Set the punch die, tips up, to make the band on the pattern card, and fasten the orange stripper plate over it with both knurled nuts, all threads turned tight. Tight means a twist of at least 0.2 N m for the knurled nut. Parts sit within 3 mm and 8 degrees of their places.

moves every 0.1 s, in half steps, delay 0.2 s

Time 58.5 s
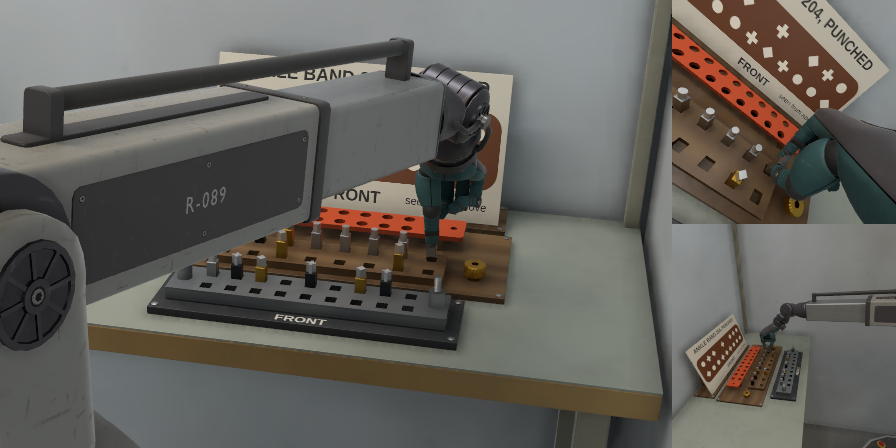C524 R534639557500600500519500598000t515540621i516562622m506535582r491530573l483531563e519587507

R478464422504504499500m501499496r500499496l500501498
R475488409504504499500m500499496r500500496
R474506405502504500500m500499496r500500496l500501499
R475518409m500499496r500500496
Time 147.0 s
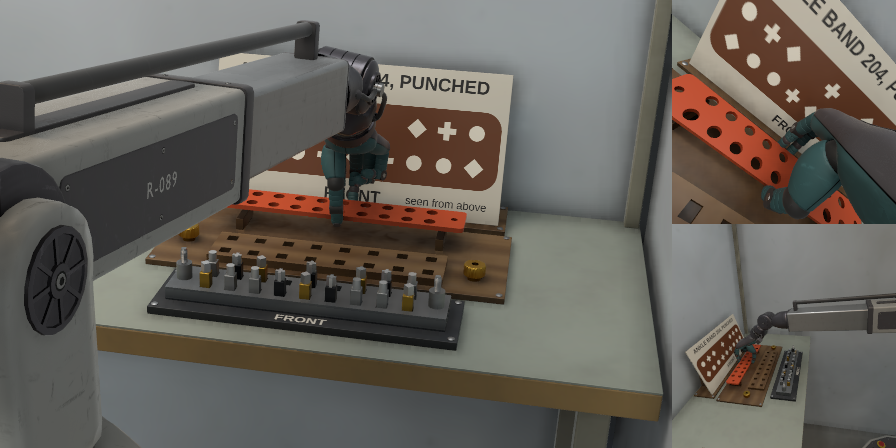C524 R506642581500600501519499598048t516514622i524578623m506578623r492530572l484531563e496589529

R486460414r500499496
R482488399r500500496l500501498
R481500392
R481500392
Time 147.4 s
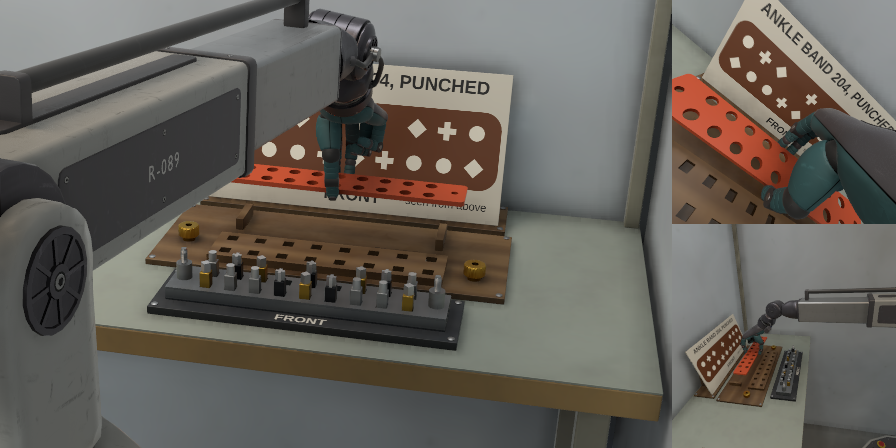C524 R504630569501600501519499598048t516514622i524578623m506578623r492528568l483530559e494579517

R479500394r500500497
R480502396
R485506412
R488510433
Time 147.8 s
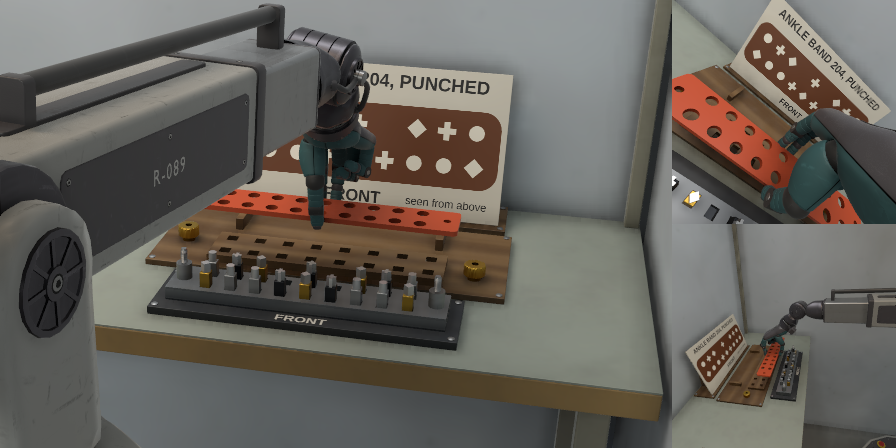C524 R499630546501600501519498598048t516514622i524578623m506578623r492529566l483531557e489579494

R494518459
R498522483
R501516496
hold
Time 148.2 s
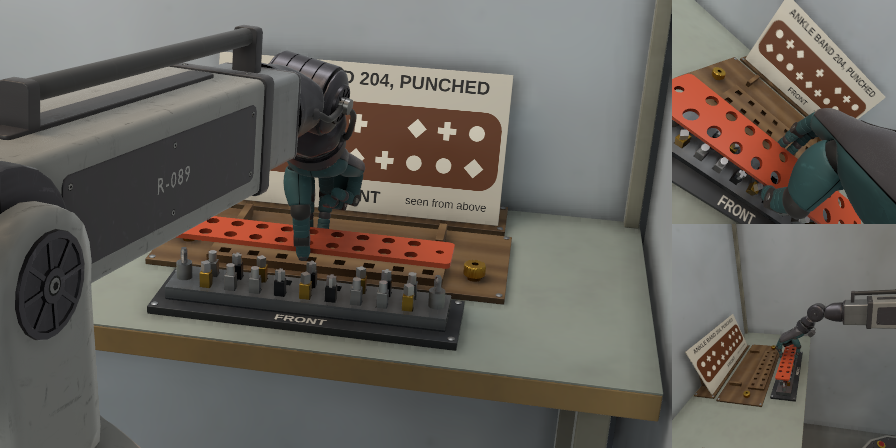C524 R497632531501600501519499598048t516514622i524578623m506578623r492528565l483531557e485580479

hold
hold
R502500500
R503504503498498500500
R503508503
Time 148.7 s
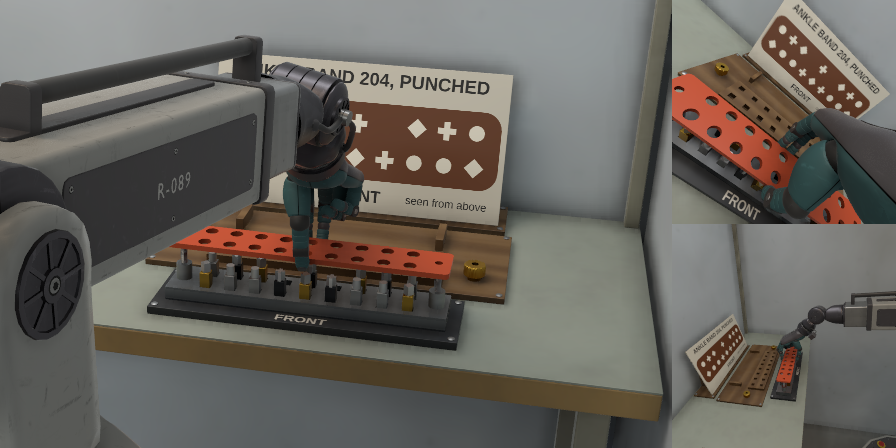C524 R496634530500600501519499598048t516514622i524578623m506578623r492528565l483531557e485582479

R502510500
R502508499
R502508500
R502510500
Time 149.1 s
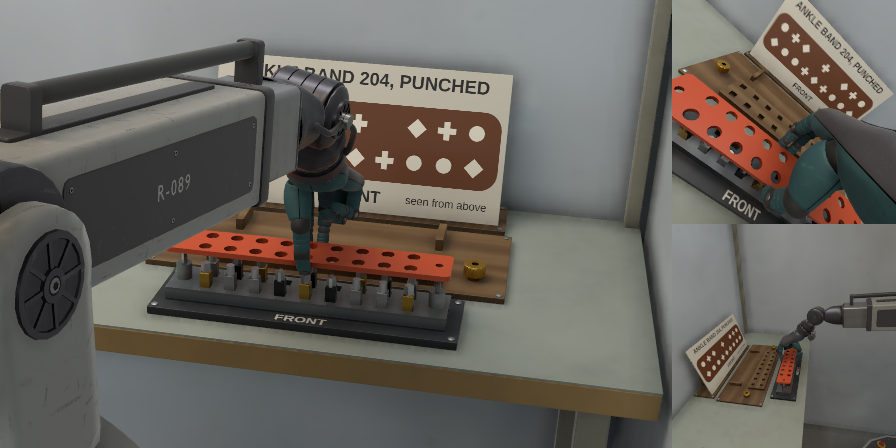C524 R497636531501600500518500598048t516514622i524578623m506578623r492528565l483531557e486583479

R502510500
R502510500
R502510500
R502510499
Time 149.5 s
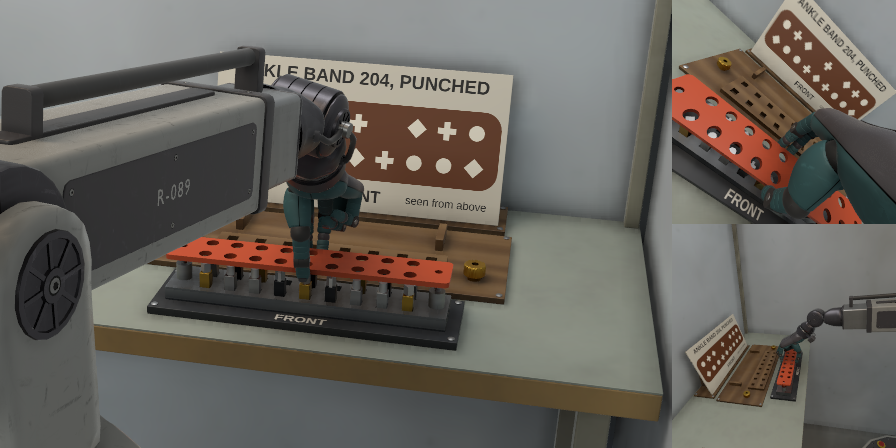C524 R497638531501600500518500598048t516514622i524578623m506577623r492528565l483531557e486585479

R502510499
R502510500
R502508500
R502506500
